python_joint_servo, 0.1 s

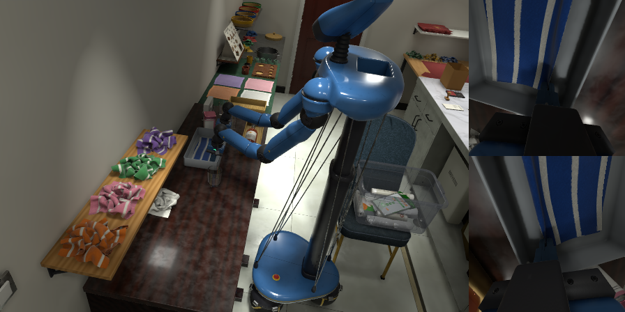R joints 8 27 69 3 -85 -107, 630 -282 29, 18 3 -98, 97 15 18, 2. L joints -26 28 66 -6 -86 -55, 589 -11 30, 18 2 -98, -97 -15 -18, 2. Torso joints 790. Base. Camera 75 1581 1247, 19 -80 -57, -96 -28 7
right.servo_j([0.141, 0.466, 1.197, 0.053, -1.490, -1.864])
right.gripper.move(0.002)
left.servo_j([-0.458, 0.493, 1.156, -0.098, -1.500, -0.960])
left.gripper.move(0.002)
torso.move(0.790)
base.move(0.000, 0.000, 0.000)

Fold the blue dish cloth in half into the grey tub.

right.servo_j([0.141, 0.469, 1.193, 0.053, -1.489, -1.865])
right.gripper.move(0.020)
left.servo_j([-0.458, 0.494, 1.156, -0.098, -1.501, -0.960])
left.gripper.move(0.020)
